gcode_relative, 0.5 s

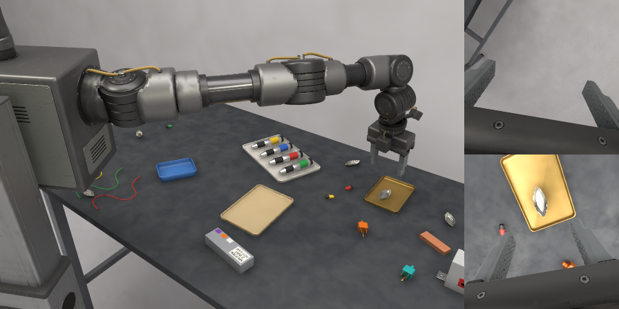R 329 -863 129, 13 -9 -99, -60 -80 0, 70. L 467 426 242, 0 0 -100, 0 100 0, 110. Base. Camera -710 -643 796, 83 17 -54, 19 -98 -2

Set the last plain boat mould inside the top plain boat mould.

T1 G91 G1 X-0.9 Y0.8 Z1.3
